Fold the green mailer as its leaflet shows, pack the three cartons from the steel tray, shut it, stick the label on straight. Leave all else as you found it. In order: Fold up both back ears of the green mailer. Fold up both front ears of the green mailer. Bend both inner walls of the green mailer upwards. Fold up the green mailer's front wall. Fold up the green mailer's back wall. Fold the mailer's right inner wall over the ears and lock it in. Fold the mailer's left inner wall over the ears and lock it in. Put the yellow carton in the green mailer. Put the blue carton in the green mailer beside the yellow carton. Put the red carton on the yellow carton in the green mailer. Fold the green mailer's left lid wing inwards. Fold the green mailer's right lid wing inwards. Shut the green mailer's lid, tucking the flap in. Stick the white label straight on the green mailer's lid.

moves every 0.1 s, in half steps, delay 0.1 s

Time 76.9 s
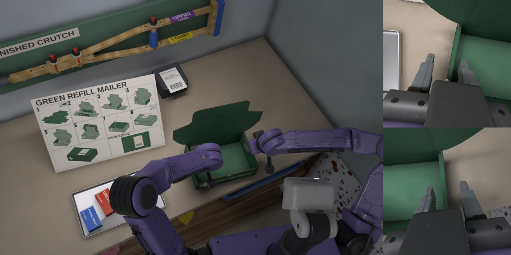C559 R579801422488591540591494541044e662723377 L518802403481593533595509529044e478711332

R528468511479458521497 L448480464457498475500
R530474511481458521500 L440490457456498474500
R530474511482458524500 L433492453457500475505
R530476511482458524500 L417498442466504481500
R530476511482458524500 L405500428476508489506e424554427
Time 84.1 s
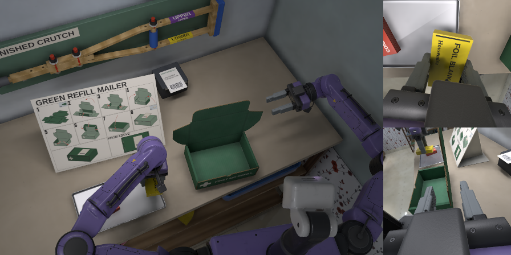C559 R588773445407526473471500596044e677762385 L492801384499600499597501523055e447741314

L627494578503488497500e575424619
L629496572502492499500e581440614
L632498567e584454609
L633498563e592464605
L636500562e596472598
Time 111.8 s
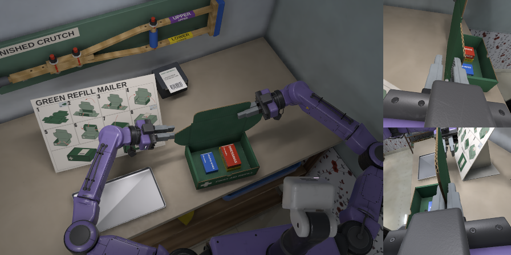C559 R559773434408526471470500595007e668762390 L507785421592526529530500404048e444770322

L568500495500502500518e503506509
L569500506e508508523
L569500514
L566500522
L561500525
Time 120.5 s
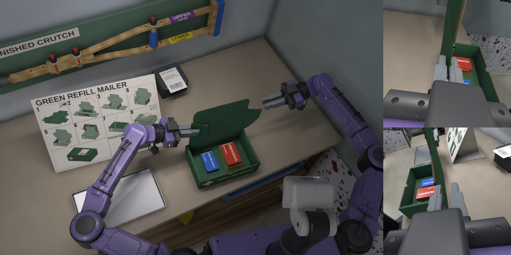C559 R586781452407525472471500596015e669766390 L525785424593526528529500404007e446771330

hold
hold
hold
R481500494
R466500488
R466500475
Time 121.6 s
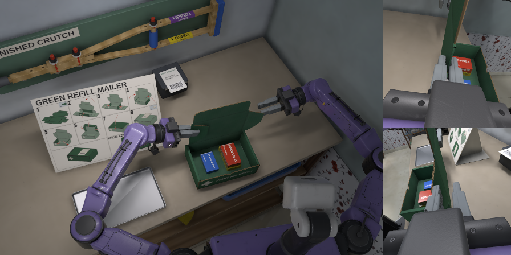C559 R582781444407526473472500596021e675765387 L526785424593526527528500404008e446771330

R454500457
R444500462500498500515
R438500469
R437498475
R435498480
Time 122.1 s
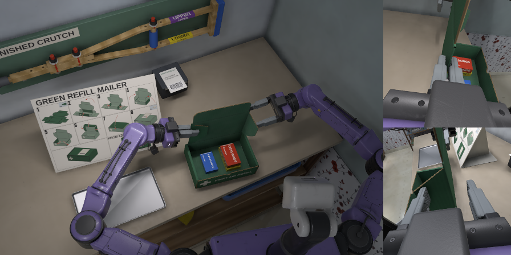C559 R572781437408526471471500596066e674765387 L525785424593526527528500404008e446771330

R438498485
R453498490
R471500493
R486500498500502500500
R496500499500502500477
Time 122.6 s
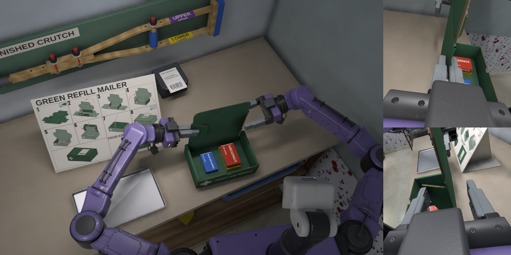C559 R564781435408526472471500596066e671764389 L525785424593526527528500404007e446771330

R498500499
hold
hold
R499502502500500500486
hold
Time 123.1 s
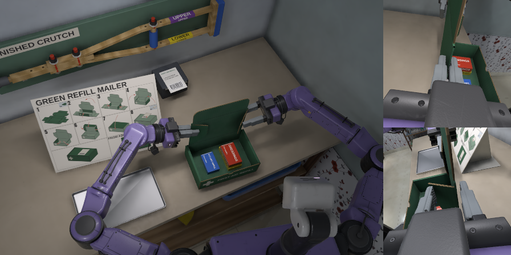C559 R563781435407526472471500596030e671764389 L525785424593526528529500404007e446771329

R498500501500500500490
R498500501500500500490
R498500501500500500493
Re500508500
hold
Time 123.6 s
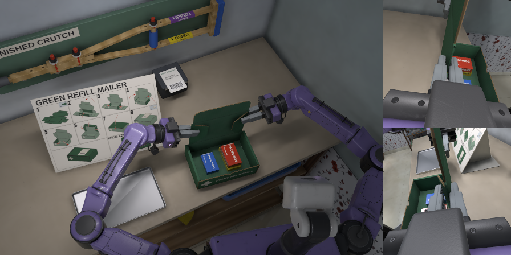C559 R563781436407525472471500596014e671765389 L525785424593526527528500404007e446771330

hold
hold
hold
R499500498500500500493
R499500498500500500493
R499500498501500498495
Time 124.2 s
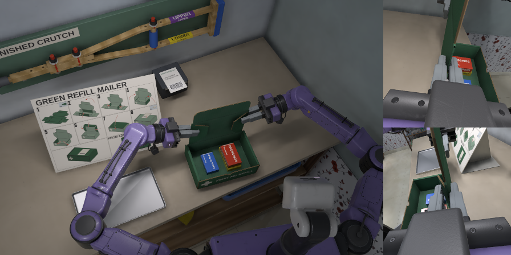C559 R563781436408526472471500596009e671765389 L525785424593526527528500404008e446771330

hold
hold
hold
L502498501500498500532
hold
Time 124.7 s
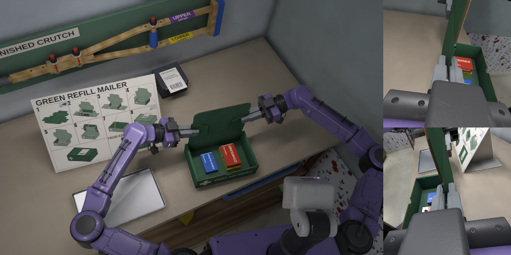C559 R563781435408526470469500595007e670765389 L525785424593526527528500404008e446771330

hold
hold
L494500498
L462496488
L427488480501498502493
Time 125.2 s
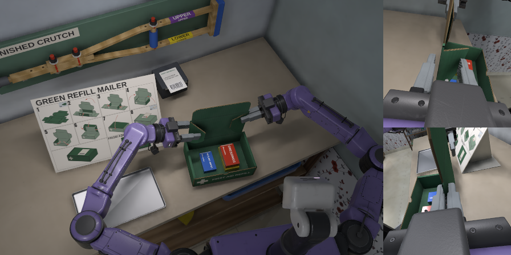C559 R563781436408526472471500596007e671765389 L525785424592526528529500404040e446771329

L412468488500498513500
L422446504500496527493
L447430524499496539500
L468422538499494546494
L485422543498494548500
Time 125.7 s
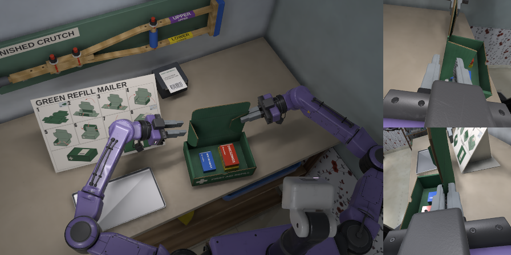C559 R563781435408526472471500596007e671765389 L511777424588538529530504405020e445764327

L497426543498494549500
L520438539496494549500e538436562
L540448535494492548500e545438566
L557458532492492548500e554432564
R500500500500500500500 L567464528492492548500e562430565
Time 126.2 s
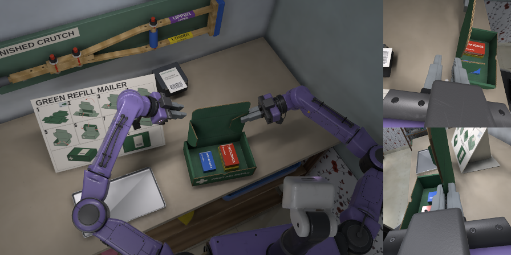C559 R563781436408526472471500596007e671765389 L513765432570565531531511406020e453752339

L572466526492492548500
L572468524490492547500
L571474519488492547500
L571480515488492548500
L570486511486492548500
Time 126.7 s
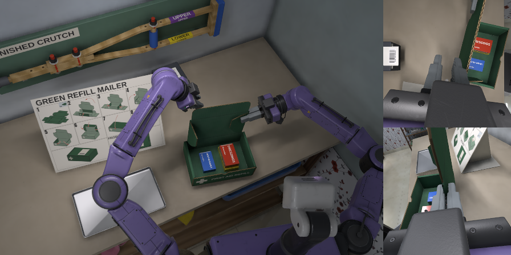C559 R563781436408526472471500596007e671765389 L527759437544585528531514406020e469737351

L568490504486494546500
L554494487485494535500
L538498470487496523500
L526506456483498509500
L520516448477500499510e502500501
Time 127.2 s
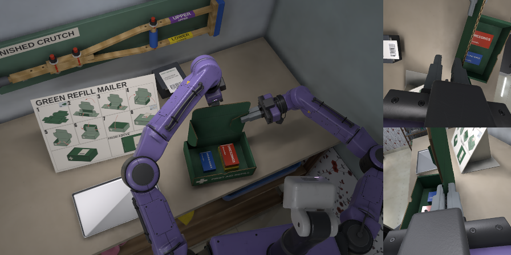C559 R563781436408526472471500596007e671765389 L538757435520596520532513406020e483728356

L517532451469500491500
L516548459462500487518
L512564472458500485500
L510568482460500486508
L507574492464500487500
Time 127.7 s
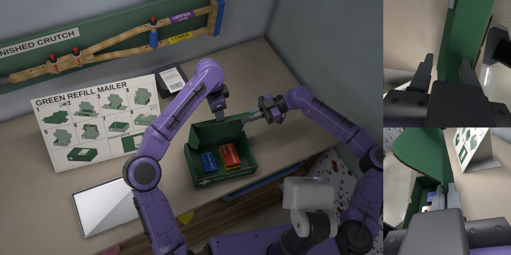C559 R563781435408526470469499595007e671765389 L540764427525597500532492405055e484731358

L505570497470500489500
L504554501480500492500
hold
L501516502
L502510501
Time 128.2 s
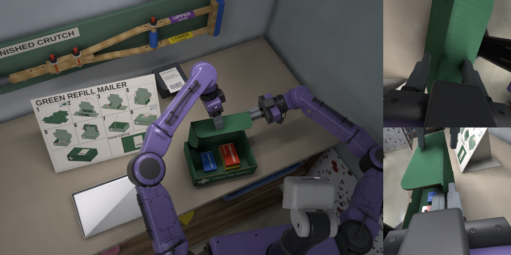C559 R563781436408526471470500595007e671765389 L541774426530594484530474408055e486736362

hold
hold
hold
hold
R498500501498502499523
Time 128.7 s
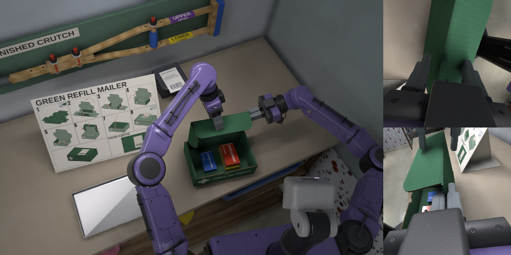C559 R564781436408526471470499595007e671765389 L541774426530594483530474408055e486736362

hold
hold
R498500499
R520498508
R560496522
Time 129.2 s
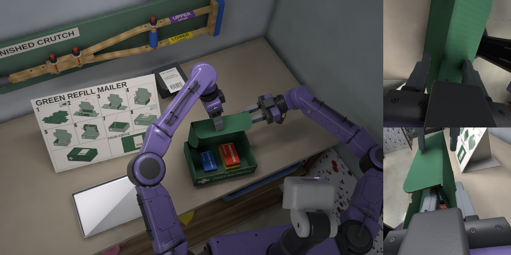C559 R563781436408526472471500596030e671765389 L541774426530594484530474408055e486736362

R590498535495504494504
R596506543491510483500
R579516543483516472504
R555522539479520465500
R538526534478520462503 L500502500500502500492
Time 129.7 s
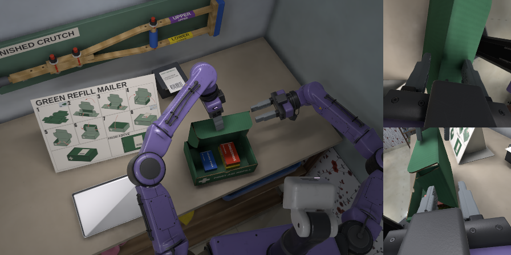C559 R578782442409533475476508597038e675762386 L541774426530594484530474408055e486736362

R526528531477520460500 L501498498501504502500
R519530529477520458504 L502498494502506507497
R515528527477522458500 L502500488506506508500
R515528525479522460504 L503504484510506509500
R516528524479522460500 L504506480512504508500e478496489
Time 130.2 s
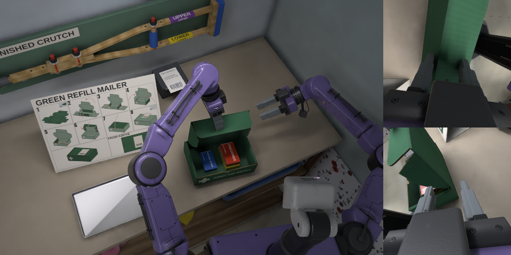C559 R583787448418553480494527596049e672756387 L542774425527595484529476407045e486735361

R514528523479522460504 L504508478512502508500
R512528522479522458500 L506508479512502508500
R512528522479524458503 L506510479512502508500
R511528520479524460500e461478513 L506510479512502508500
R509528519480526461504 L506512479512502508500
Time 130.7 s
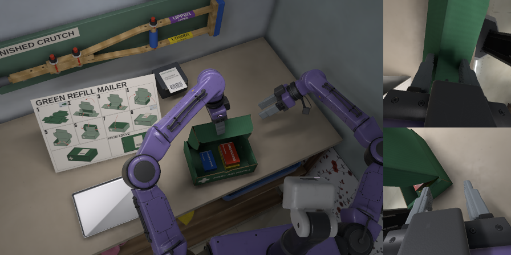C559 R586793452432571483518539590056e665750390 L543775421521597492529485405045e481733358

R506528516482528461500 L506512479512500508500
R504528516485530460503 L506514481512500508500
R502528513486530462500 L506514479510500509500
R501526511486532462503 L506516479510500509500
R499528510488532463500 L506516479510500509500
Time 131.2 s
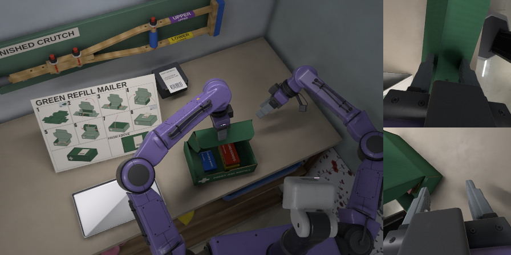C559 R587798455449585485544541580066e657746392 L544777417516599500529495404045e479731355

R496528507491534462503 L506518481510500507500
R494528507493534462500 L506520481510500507500
R493528504493536462503 L506520481510502507500
R493526504494536465500 L506522481510502509500
R493528504494536465500 L505522483510500509500
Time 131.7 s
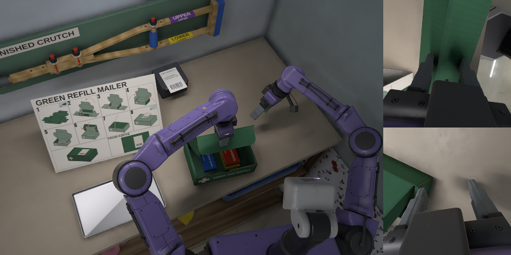C559 R586803456469594489570531564072e647741393 L545779413510599507529504404045e477729353

R491526503494536465500 L505524483510500509500
R491526502494536463505 L505524483510500507500
R489526501494536463500 L505524483510500507500e495500496
R489526501494534463503 L505524483508500507503
R490524499496534465500 L505522483510500509500
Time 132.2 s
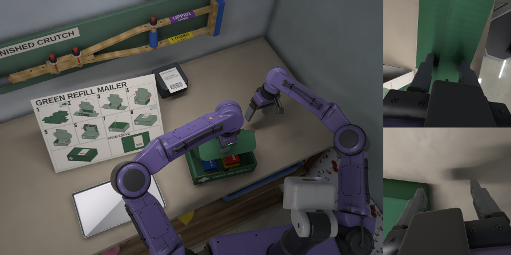C559 R584809457490599490589514543080e634740393 L546782409504599515529513405046e476728351

R471522491496530472500 L507520485508500509500
R435520479498520480500e429522500 L506518487508500507500
R400520466 L505516489508500507500
R375518458 L502514492509498505500
R370516455 L502514492507498504500
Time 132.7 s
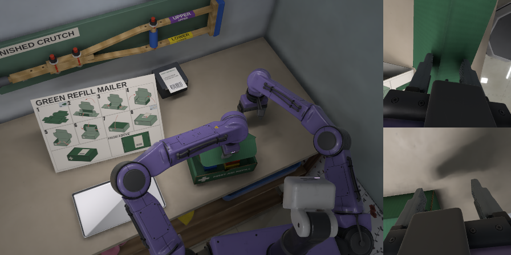C559 R574813453504599488596500529080e620744393 L547786406499598520528520406048e477727351

R373514451 L502514492507498504500
R387512451 L502514492507500506500
R404510452 L502516492508500507500
R420506455 L502514494508500507500
R432504456 L502516492507500504500
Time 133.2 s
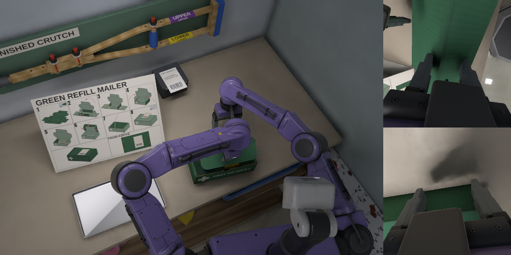C559 R552815444504599488596500529080e605748390 L548788405495597525528525407048e477726351

R439502454 L502514494507500504500
R442500456 L502514492507500504500
R453500463 L502512494507500506500
R468500474
hold
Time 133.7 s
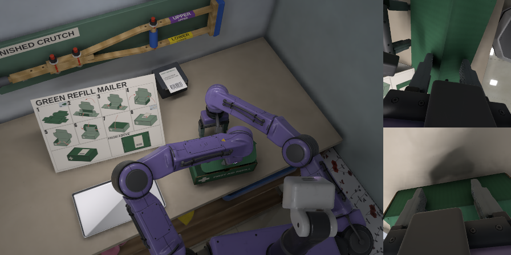C559 R540815436504599489596500528080e599747387 L548791403492595529527530409048e478725350

hold
hold
hold
L500510500515500505500e500500500
L500518500531500509496e505494497
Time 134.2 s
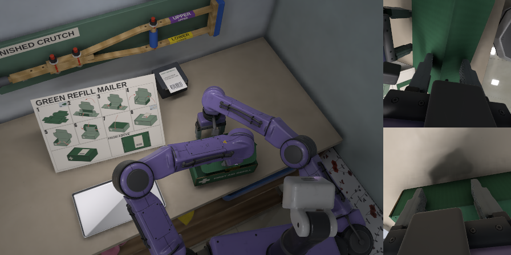C559 R539815435504599489596500528080e599747386 L548791403491595531527532409048e479725350

L501526498544500513500e512486495
L501530498548500514494e522480496
L501534496548500514500e531478501
L502538494542500513500
L503542490525500507500
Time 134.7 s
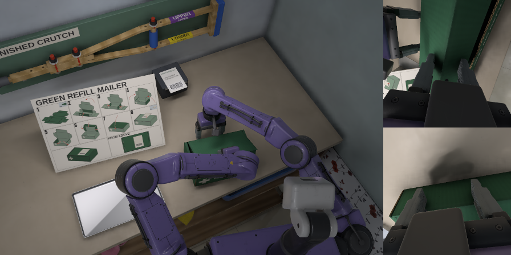C559 R539815435504599489596500528080e599747386 L548797402483581556523559423043e483722350

L503542489508500502500
L503532490
hold
hold
L499506502
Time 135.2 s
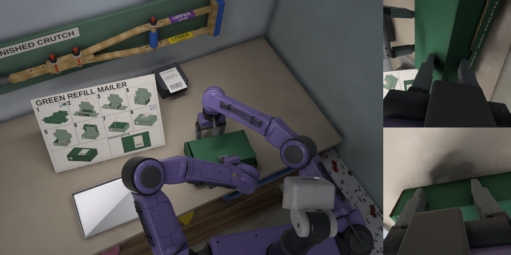C559 R539815435504599489596500528080e599747386 L549802400482578559522562425043e485721352

hold
L499504502
L499504502496500499506
L501506498483500495500
L502506492467500490509e472524504
L504506487456500487500e465530506
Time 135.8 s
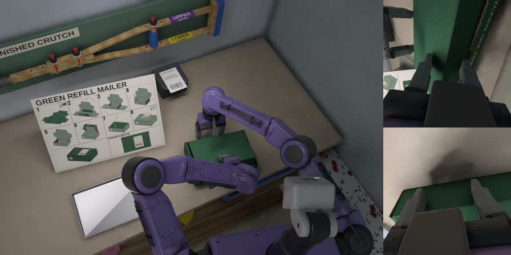C559 R539816435504599488596500529080e599747386 L549803400483581556523559422054e484723352

L505506483452500486504e466534509
L505512483448500484500
R503494503 L505516483448500484500
R519464512e517486505 L507520485448500484500
R541428525500498500491e532470505 L505520489449500483500
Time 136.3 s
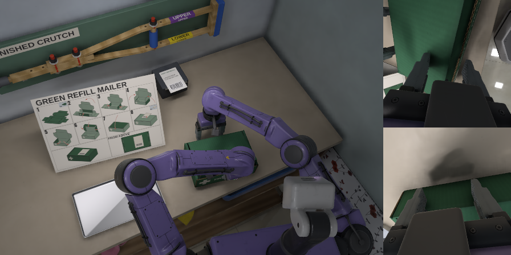C559 R539815435504599488596500529080e600747387 L550804397491596527527529408058e479729354

R563408534501488502500e554452508 L504524493454500486500
R579410536503478505489e570444509 L502526494462500488503
R584428532506466508500 L501522496475500493500
R584450525505458510488 L501508498
R580466520507454511500 L500474500
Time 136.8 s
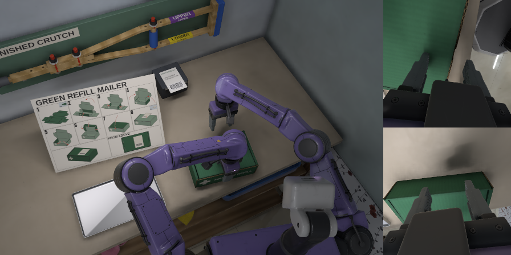C559 R552800441502600491592502540049e613737388 L550809396500600501528501404061e478735357

R578474519507452511489 L494442500500500500497e494478484
R576476519507450511500 L473422500508500500500e477470464
R576478519507450511489 L446420500518500503500e453474446
R574478518507450511500 L416434500526500504500
R567480514507452511494 L396448500532500505495
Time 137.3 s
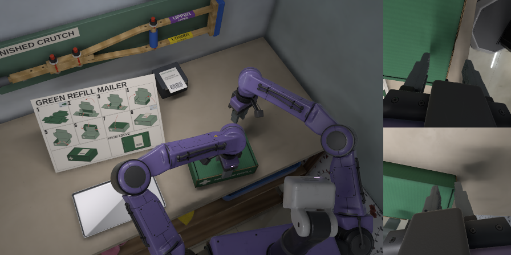C559 R567795445497600495574506567026e630731389 L546798396500600505528505404058e472731350

R552480509507452512500 L385456501536500507500
R534482504507452512496 L381460500538500507497e410524402
R516482501507452512500 L380460502538500507500
R503484497507452512496e534512504 L385464501536502507500
R493484494505452512500e525514506 L416474500525500506500
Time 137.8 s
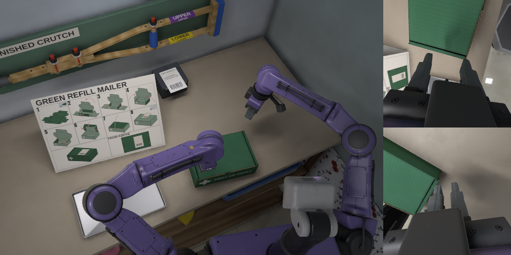C559 R575791447489599498547507588012e641731389 L524789396496596529528529408050e455735331

R490484491505452512500e521514506 L450486500515500505500
R486484490505452512500e517512505 L481494501
R484486489507450512496e513512504
R480486490507450512500e511514505
R479486487507452512500
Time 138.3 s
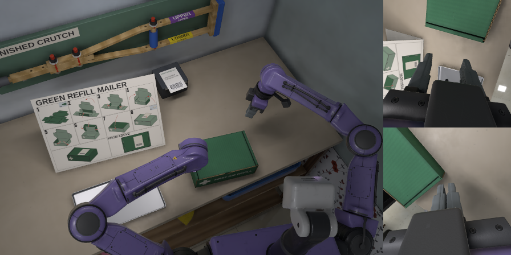C559 R573788445482598497516506599006e645734390 L516787396494593537527537411050e451738326

R477484487507452512500
R479486487505452512494
R479484487505452512500
R481486488505454512500
R484490491503466509500
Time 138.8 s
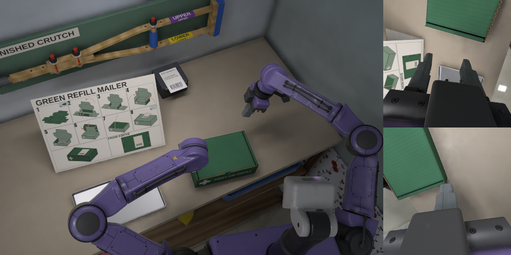C559 R568785442476597494483502599000e645736391 L516787396494593537527537411050e451738326

hold
R499498498501492502500
hold
hold
hold
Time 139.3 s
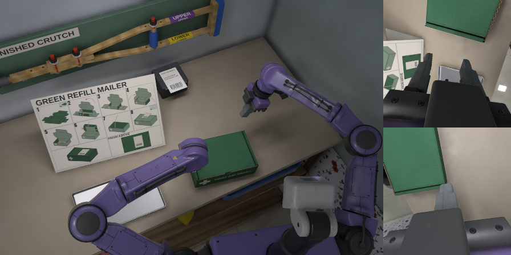C559 R567784441474596492471500596000e646737391 L516787396494593537527537411050e451738326

L498502548509496505500
L498504596519494508500
L498506637528490512500e540492575
L498506654531490516500e546496583
R499500502 L498504658533488516500e552500585
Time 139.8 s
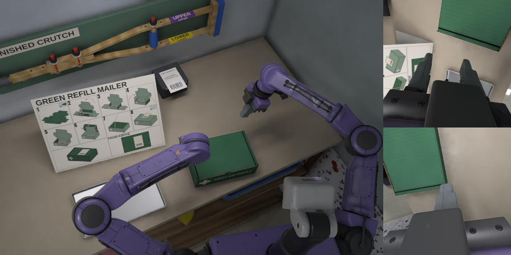C559 R567784441474596492471500596000e646737391 L515787410489589545528546416050e456736335

L496504658533488516500e556504584
L499504656535488515500e561508583
L498504658535488515500e566512580
L498504658535490515500e570518580
L498502658535490517503e574526579
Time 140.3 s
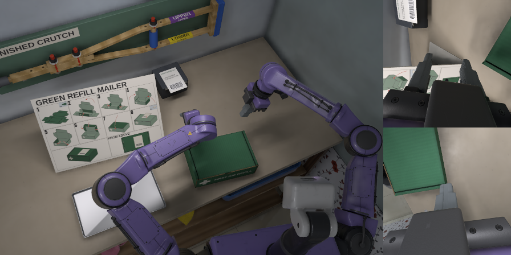C559 R567784442474596492471500596000e645737391 L515788440476576561529565430050e468738351

L497502656535490517500e579532576
L497502656535488517500e588538575
L497502656535488515500e597544573
L499502648533490514500e601546566
L501500607524494511500e577540548
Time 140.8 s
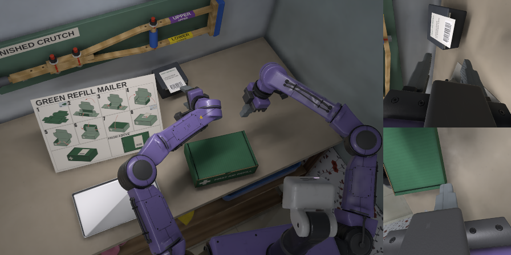C559 R567784442474596492471500596000e645737391 L514789470464558573526581448053e485745366

L501500561
hold
L498498506504500501500
hold
hold
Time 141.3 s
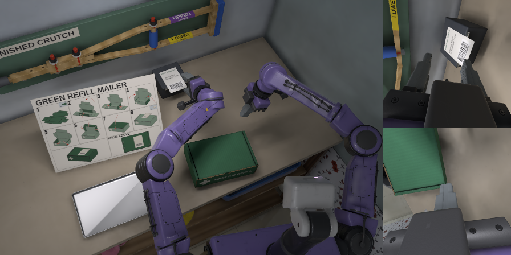C559 R567784441474596492471500596000e645737391 L514789481460550576523586455053e491748369

hold
hold
L498534506
L497566511500498500500
L492584519
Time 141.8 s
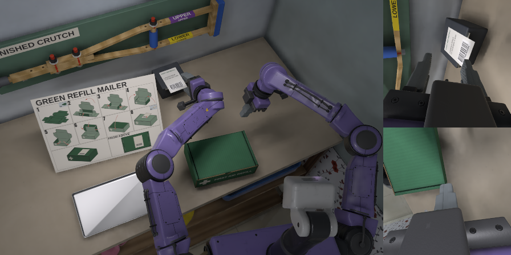C559 R567784441474596492471500596000e645737391 L514791481460550577523587456053e492749370

L489576524
L488552526
L487536523
L487524523
L487518523
